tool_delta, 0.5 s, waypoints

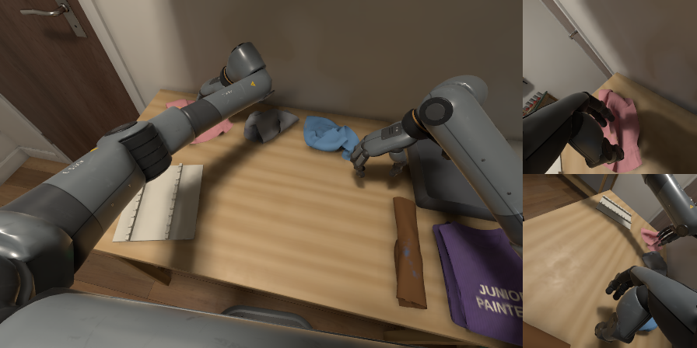R 285 479 344, 25 97 -6, -93 26 27, 53, tips 17 12 124, 27 81 125, 6 81 125, -16 81 121. L -139 512 617, -5 100 2, 94 5 -33, 47, tips 16 -15 124, 26 -79 126, 6 -79 125, -15 -79 122. Base. Head 8 55. Camera 580, 0 82 57, 100 0 0

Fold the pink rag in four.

R500500500500500500501t500500500i500500500m500500500r500500500 L510501545496501517511t501506499i500494498m500495499r500495499
